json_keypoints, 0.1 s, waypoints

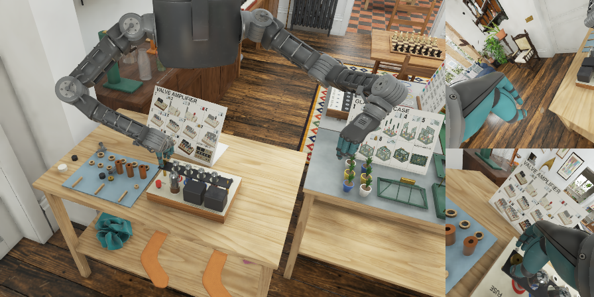R 220 -180 957, 0 -1 -100, -93 38 0, 43, tips 14 17 125, 23 75 126, 6 74 126, -10 41 66. L 652 371 1289, 2 -5 -100, -49 87 -5, 4, tips 15 -33 124, 16 -61 125, 7 -43 74, -10 -40 66. Base. Camera 1348 -143 1936, -76 15 -63, 17 98 3
{"right": {"points": [219.9, -179.0, 1077.4, 249.2, -191.8, 957.5, 190.9, -167.9, 957.3], "thumb": [14.1, 16.5, 124.6], "index": [23.2, 74.8, 125.7], "middle": [6.2, 74.3, 125.6], "ring": [-10.0, 40.5, 66.0]}, "left": {"points": [649.9, 377.2, 1409.1, 646.0, 381.7, 1288.7, 658.1, 360.6, 1289.9], "thumb": [15.0, -32.7, 124.0], "index": [15.8, -60.8, 125.3], "middle": [6.6, -43.3, 74.0], "ring": [-10.0, -40.1, 65.8]}, "base": [0.0, 0.0, 0.000]}

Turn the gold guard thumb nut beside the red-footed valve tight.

{"right": {"points": [213.4, -182.6, 1077.6, 236.3, -192.7, 957.7, 190.9, -173.5, 957.6], "thumb": [14.6, 18.3, 124.4], "index": [23.2, 74.7, 125.7], "middle": [6.1, 75.9, 125.6], "ring": [-10.0, 40.7, 65.5]}, "left": {"points": [650.3, 376.7, 1409.0, 645.7, 381.8, 1288.5, 658.4, 359.6, 1289.8], "thumb": [15.1, -33.1, 124.1], "index": [15.2, -60.0, 125.4], "middle": [6.6, -43.9, 73.0], "ring": [-10.0, -40.2, 65.8]}, "base": [-0.1, 0.0, 0.000]}
